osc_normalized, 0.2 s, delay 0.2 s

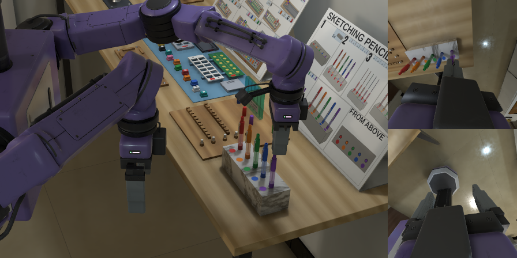R 341 -202 246, 0 0 -100, 0 -100 0, 94. L 609 42 163, 0 0 -100, 3 -100 0, 5. Base. Camera 442 -1065 953, -1 83 -56, 100 2 2

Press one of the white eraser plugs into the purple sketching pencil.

[0.000, 0.000, 0.000, 0.000, 0.000, 0.000, -1.00, -0.001, -0.001, -0.025, 0.000, 0.000, 0.000, 1.00, 0.000, 0.000, 0.000]
